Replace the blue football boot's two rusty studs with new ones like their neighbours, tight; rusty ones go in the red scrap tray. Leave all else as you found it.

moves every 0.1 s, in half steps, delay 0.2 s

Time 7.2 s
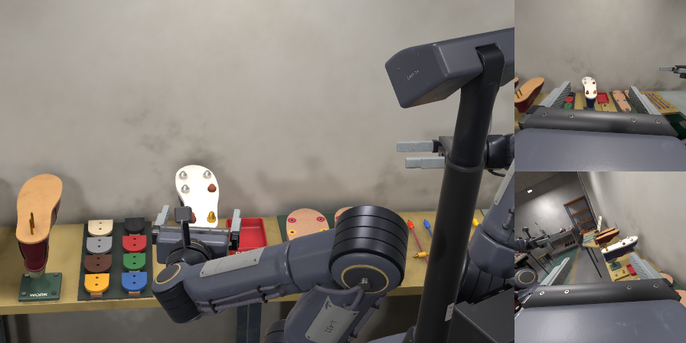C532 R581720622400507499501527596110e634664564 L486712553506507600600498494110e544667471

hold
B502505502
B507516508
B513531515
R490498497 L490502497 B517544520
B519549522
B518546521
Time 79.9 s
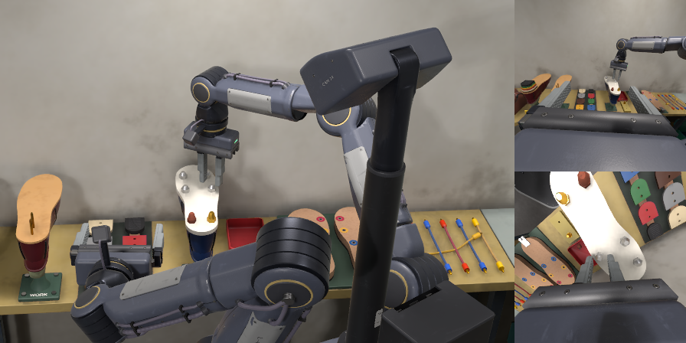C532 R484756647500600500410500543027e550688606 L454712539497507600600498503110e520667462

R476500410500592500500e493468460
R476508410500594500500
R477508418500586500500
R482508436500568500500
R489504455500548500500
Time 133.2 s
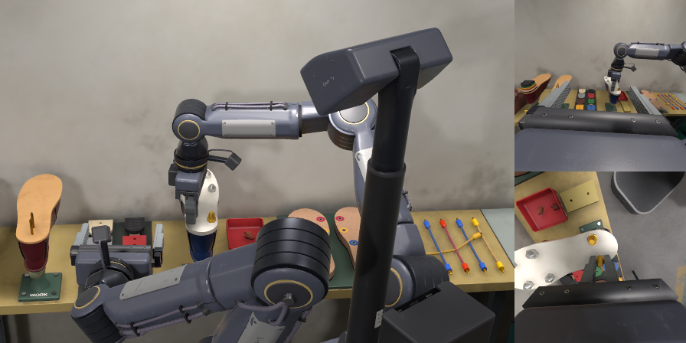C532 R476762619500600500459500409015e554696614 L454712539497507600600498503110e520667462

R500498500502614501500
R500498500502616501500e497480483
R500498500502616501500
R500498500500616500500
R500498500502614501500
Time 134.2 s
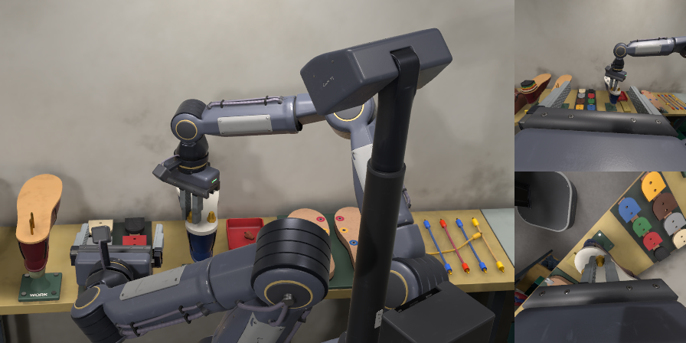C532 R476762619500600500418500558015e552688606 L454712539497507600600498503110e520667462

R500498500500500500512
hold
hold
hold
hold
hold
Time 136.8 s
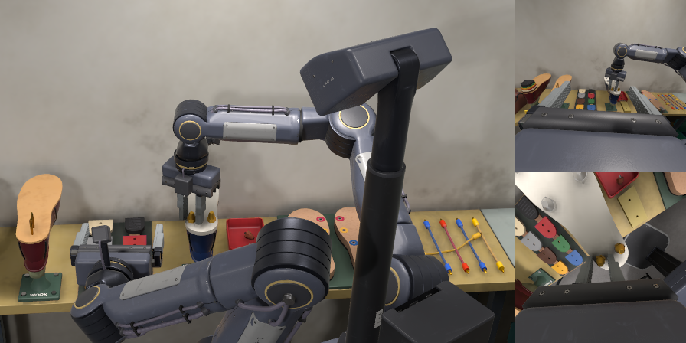C532 R476762619500600500598500482027e554707621 L454712539497507600600498503110e520667462

R503498499500410500473e497518508
R501498498500456500500
hold
hold
hold
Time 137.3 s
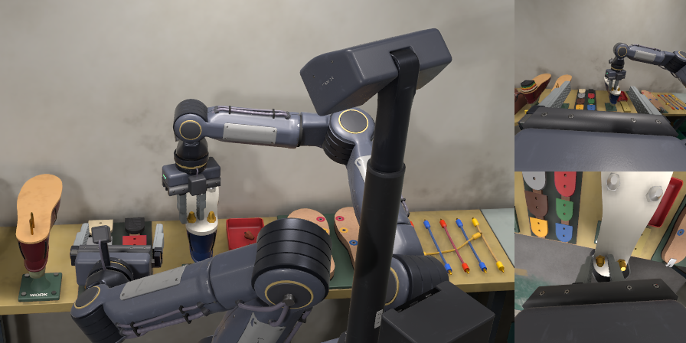C532 R476762619500600500591500542016e554710622 L454712539497507600600498503110e520667462

hold
R501498498500524500500
R501498498500568500500
R501498498502602501500e503482492
R501498498502616501500
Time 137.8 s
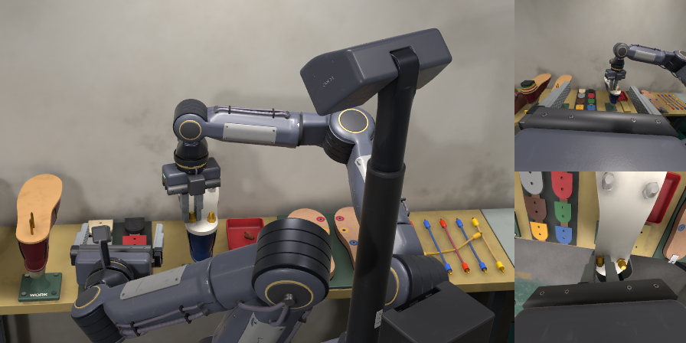C532 R476762619500600500598500522015e554709622 L454712539497507600600498503110e520667462

R501498498500614500500
R499498497500616500500e499482490
R499498497500614500500
R499498497500614500500
R499498497500616500500e499480487
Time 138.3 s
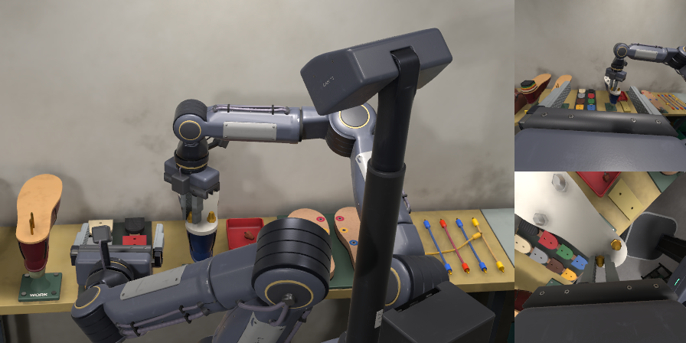C532 R476763619500600500568500426015e554703619 L454712539497507600600498503110e520667462

R499498497502614501500
R498498499502616501500
R498498499500616500500e497482486
R498498499500614500500
R498498499502616501500
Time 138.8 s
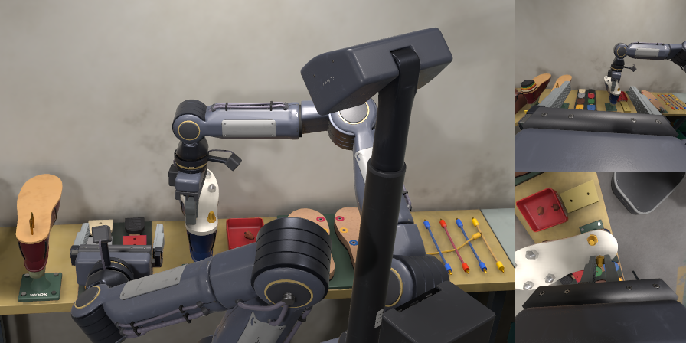C532 R476763619500600500471500404015e554698615 L454712539497507600600498503110e520667462

R500498500502616501500e498480482
R500498500502616501500
R500498500502614501500
R500498500502614501500e497480483
R500498500502616501500
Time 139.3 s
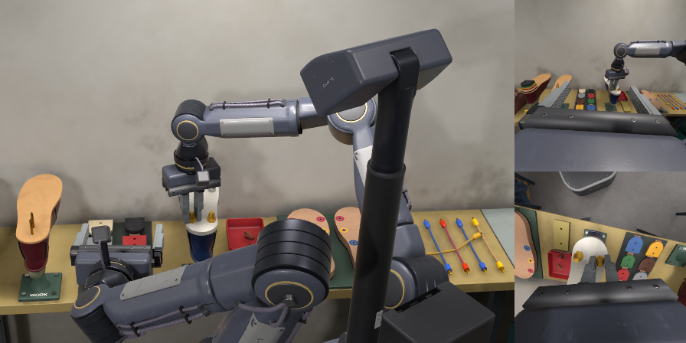C532 R476763619500600500402500478015e553692610 L454712539497507600600498503110e520667462

R500498500502616501500
R500498500502588501500
R502498501502546501500
hold
hold
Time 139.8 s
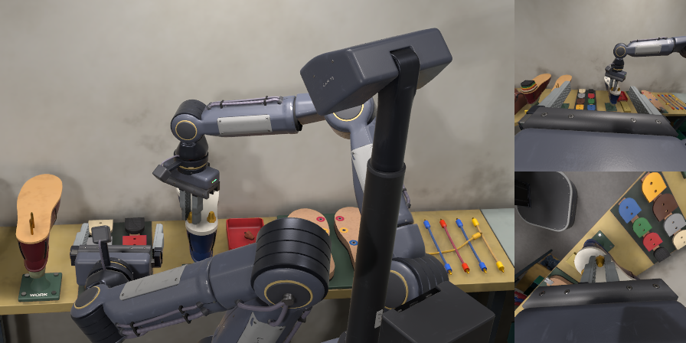C532 R476763619500600500418500557015e552688606 L454712539497507600600498503110e520667462

R502498501500500500512
hold
hold
hold
R502498497502492501500
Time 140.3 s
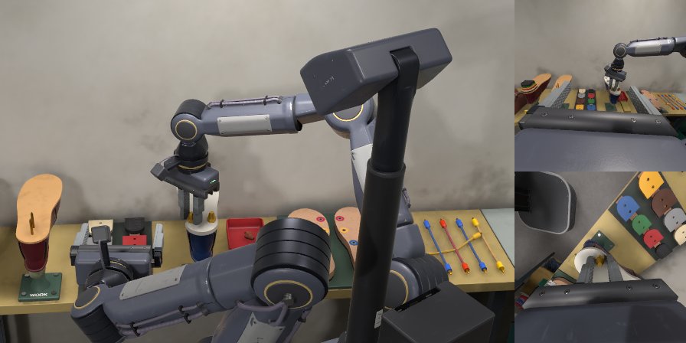C532 R476763619500600500418500558027e551688606 L454712539497507600600498503110e520667462

R502498497502452501500e504512512
R501498498500410500500
R502500501500390500500
R503500499500386500500
R504500498501384498500e505522522
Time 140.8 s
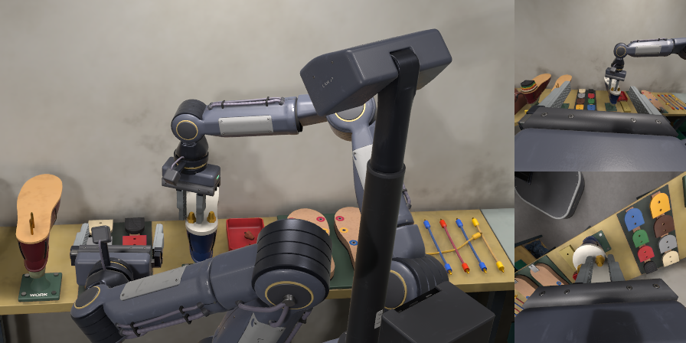C532 R476763619500600500400500508027e553691609 L454712539497507600600498503110e520667462

R501500498501386498500
R501500498500386500500
R501498498500388500500e503522517
R501498498500386500500
R503500499500384500500
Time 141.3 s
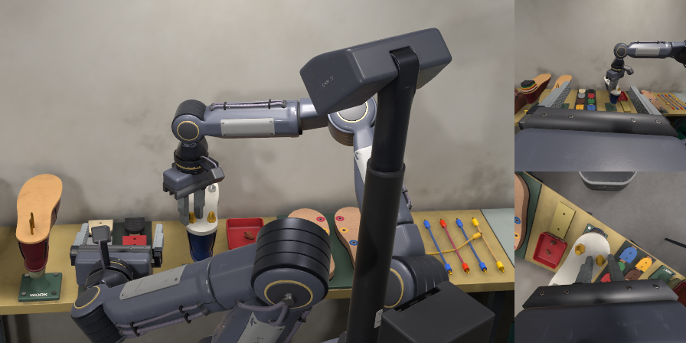C532 R476763619500600500443500418027e554696614 L454712539497507600600498503110e520667462

R501498498500386500500e501522517
R501498498500386500500
R501498498500384500500
R503500499501386498500e500526514
R501500498500386500500
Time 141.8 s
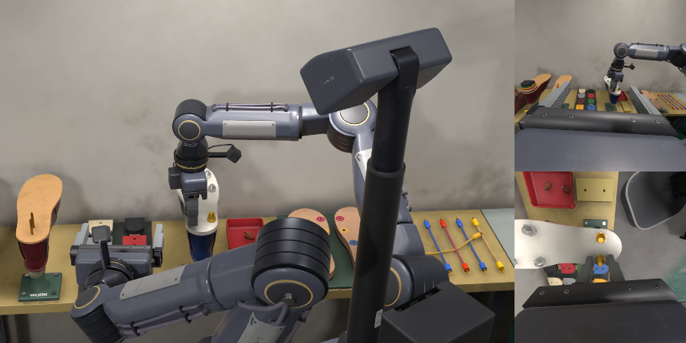C532 R476763619500600500543500410027e554702618 L454712539497507600600498503110e520667462

R501500498500384500500
R501498498502386501500e501520510
R501498498502386501500
R503498499500384500500
R503498499500392500473e498520511
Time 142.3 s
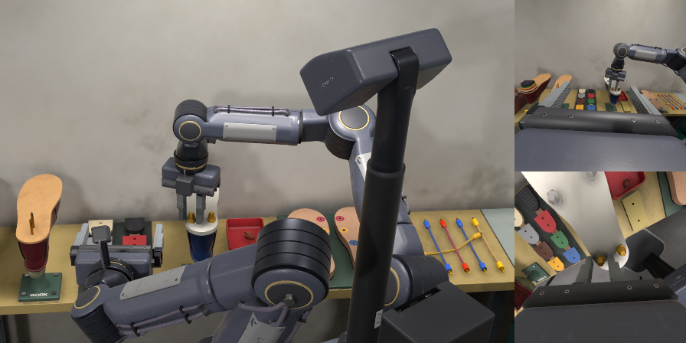C532 R476763619500600500600500492027e554708621 L454712539497507600600498503110e520667462

R501498498500432500500
R501500498500474500500
hold
hold
hold
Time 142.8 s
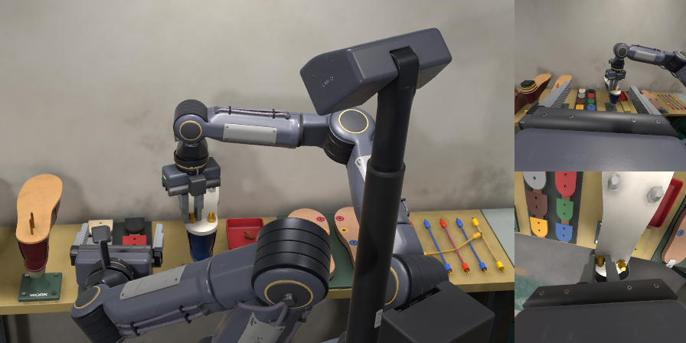C532 R476763619500600500591500542015e554710622 L454712539497507600600498503110e520667462

R501498498500508500500
R501498498500546500500
R501498498500590500500e500486493
R501498498500612500500
R501498498500614500500
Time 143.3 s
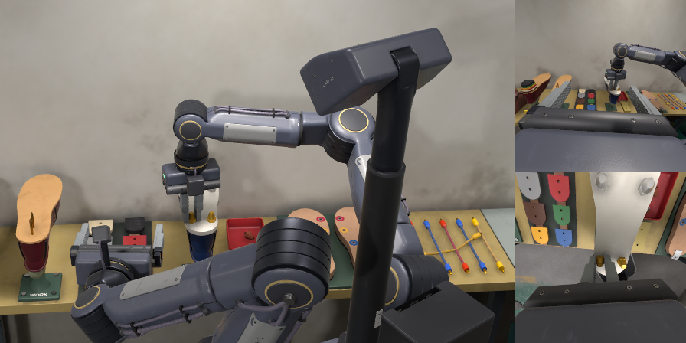C532 R476763619500600500599500511015e554708622 L454712539497507600600498503110e520667462

R501498498500616500500e499480490
R501498498500616500500
R501498498502614501500e499482490
R499498497502616501500
R499498497500614500500
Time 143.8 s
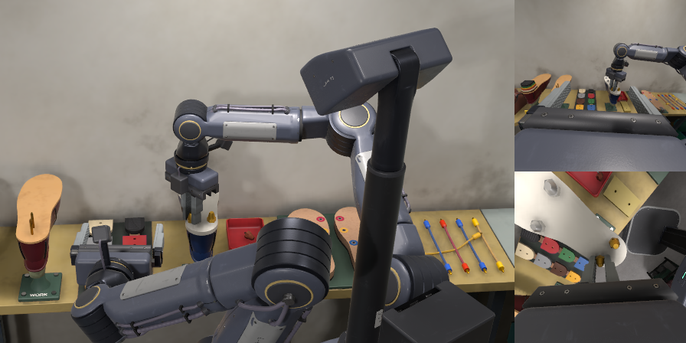C532 R476763619500600500559500419015e554703619 L454712539497507600600498503110e520667462

R498498499500614500500e497480486
R498498499500614500500
R500498500502616501500
R500498500502616501500e500480486
R500498500502614501500
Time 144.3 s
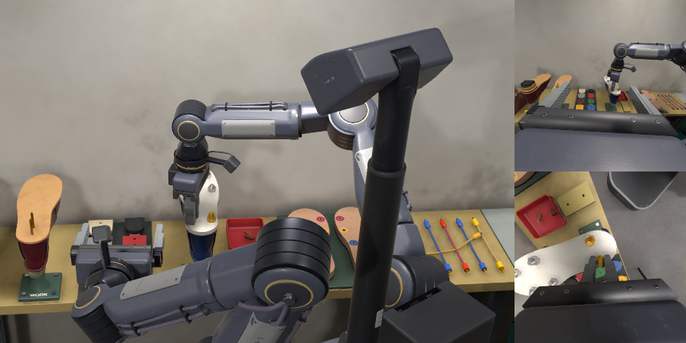C532 R476763619500600500460500409015e554697614 L454712539497507600600498503110e520667462

R500498500502616501500
R500498500502618501500e498480482
R500498500502616501500
R500498500502616501500
R500498500502616501500e494482480
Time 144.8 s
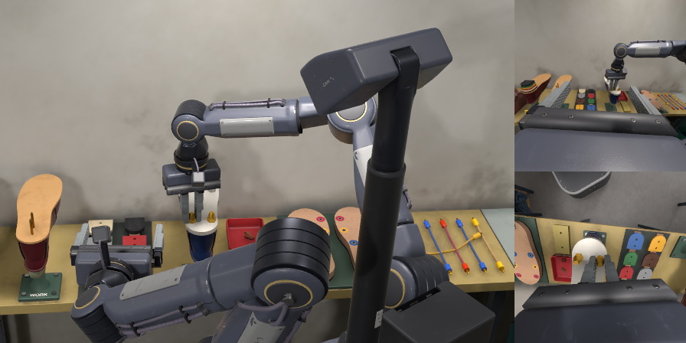C532 R476763619500600500401500489015e553692610 L454712539497507600600498503110e520667462

R500498500502618501500
R500498500502616501500
R500498500500608500500
R500498500500568500500e497492491
R502498501502528501500
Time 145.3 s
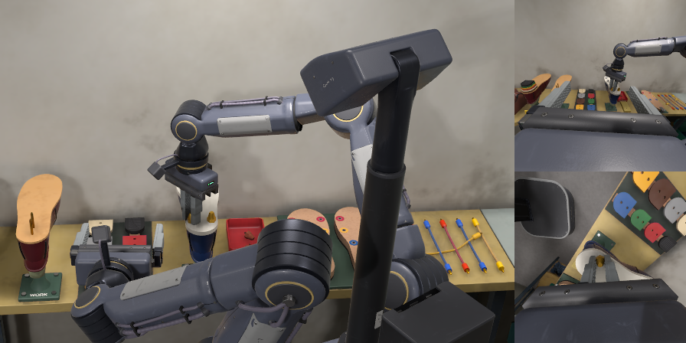C532 R476763619500600500439500579016e551687604 L454712539497507600600498503110e520667462

hold
R502498501500506500500
hold
hold
R502498501500504500516
hold
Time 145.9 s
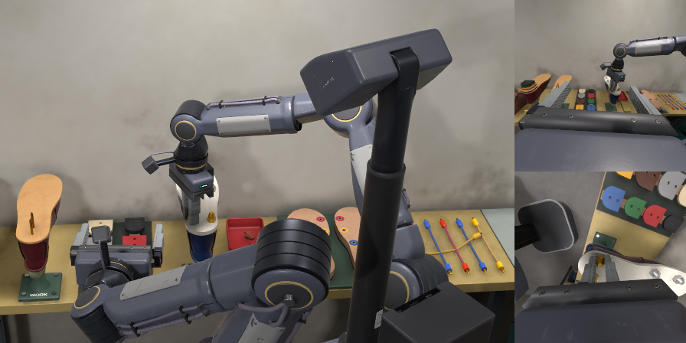C532 R476763619500600500448500585015e551687604 L454712539497507600600498503110e520667462

hold
hold
R504498498
hold
R502494497
R501476498
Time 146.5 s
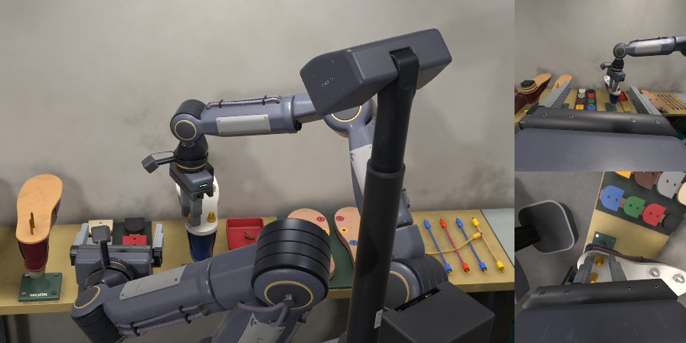C532 R476763619500600500449500586031e551687604 L454712539497507600600498503110e520667462

R504454498502498501500
R515428488506494509500
R529414478512488518500
R548418467522482529500
R561434459530478534500e633436439
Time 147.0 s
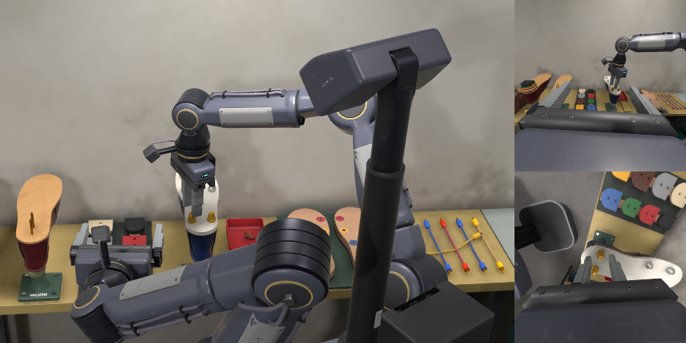C532 R478751618496600503447495585031e559680600 L454712539497507600600498503110e520667462

R567446456534476536500
R562456457531478533500
R549468465525482524500
R533478476518488517500
R517490489509494508500
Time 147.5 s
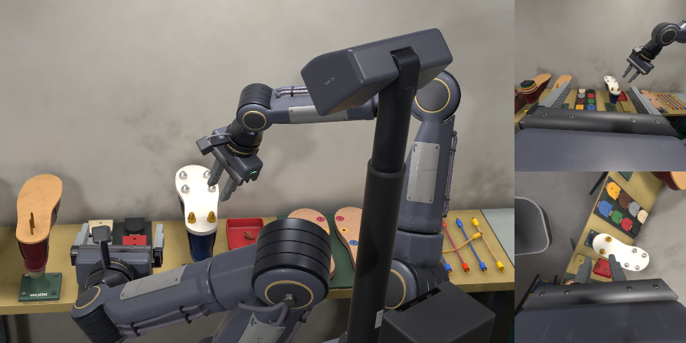C532 R494735607463589526439455565031e591667579 L454712539498507600600498503110e520667462

hold
hold
hold
hold
hold
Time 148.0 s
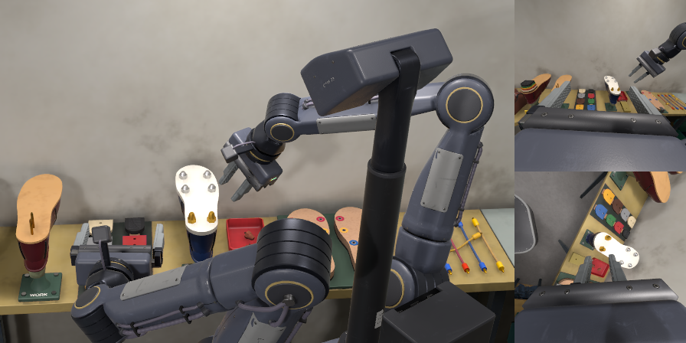C532 R496734605459586529439450562031e595666575 L454712539497507600600498503110e520667462

hold
hold
hold
hold
hold
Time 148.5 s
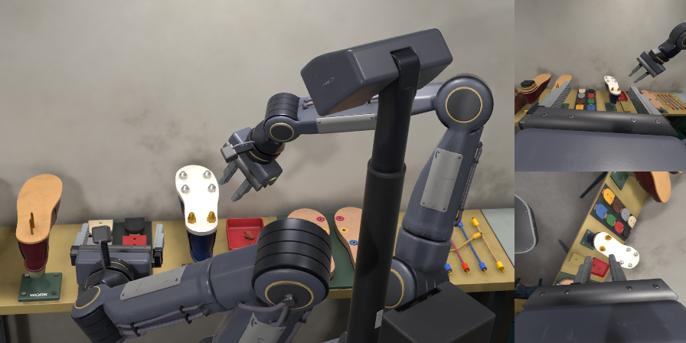C532 R496734605459587529439451562031e595666575 L454712539497507600600498503110e520667462

hold
hold
hold
hold
hold
